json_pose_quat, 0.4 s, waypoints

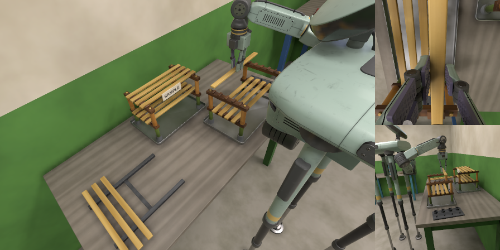R 592 -169 1037, 0 0 -100, 99 15 0, 21. Base. Camera 40 485 1552, 58 -37 -73, -61 -78 -10
{"arm": {"position": [0.592, -0.169, 1.037], "rotation": [0.002, -0.651, -0.759, 0.002], "gripper": 0.021}, "base": [0.000, 0.000, 0.000]}

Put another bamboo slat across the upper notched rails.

{"arm": {"position": [0.592, -0.169, 1.008], "rotation": [0.002, -0.648, -0.762, 0.002], "gripper": 0.000}}
